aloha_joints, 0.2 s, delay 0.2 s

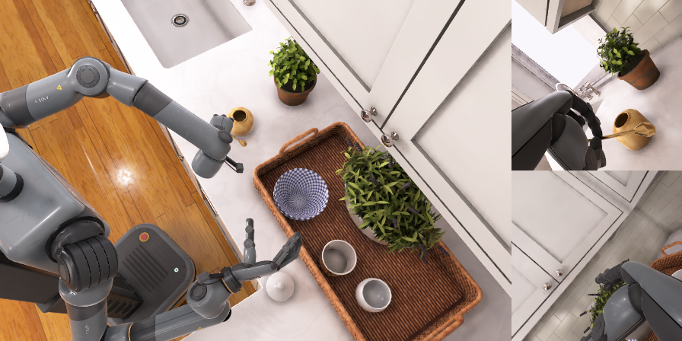R joints -38 13 41 131 -78 18 -154, 389 -460 312, 91 40 10, 38 -91 14, 96, tips 17 -13 122, 29 106 124, 6 107 125, -18 107 121. L joints 108 3 -98 64 -120 98 -72, 564 -112 142, 27 33 -90, -82 -42 -40, 0, tips 17 -36 108, 24 -50 109, 6 -45 64, -14 -43 57. Torso joints 730. Camera 197 -571 1172, 30 26 -92, 68 -74 1
[1.880, 0.049, -1.706, 1.116, -2.097, 1.715, -1.263, 0.00, 0.017, -0.036, 0.108, 0.024, -0.050, 0.109, 0.006, -0.045, 0.064, -0.014, -0.043, 0.057, -0.662, 0.232, 0.722, 2.291, -1.367, 0.310, -2.692, 1.00, 0.017, -0.013, 0.122, 0.029, 0.106, 0.124, 0.006, 0.107, 0.125, -0.018, 0.107, 0.121, 0.730]

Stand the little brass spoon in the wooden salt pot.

[1.931, 0.115, -1.778, 1.172, -2.157, 1.575, -1.525, 0.00, 0.019, -0.042, 0.105, 0.024, -0.044, 0.105, 0.006, -0.045, 0.064, -0.013, -0.043, 0.057, -0.662, 0.231, 0.723, 2.291, -1.367, 0.310, -2.693, 1.00, 0.017, -0.013, 0.122, 0.029, 0.106, 0.124, 0.006, 0.107, 0.125, -0.018, 0.107, 0.121, 0.730]
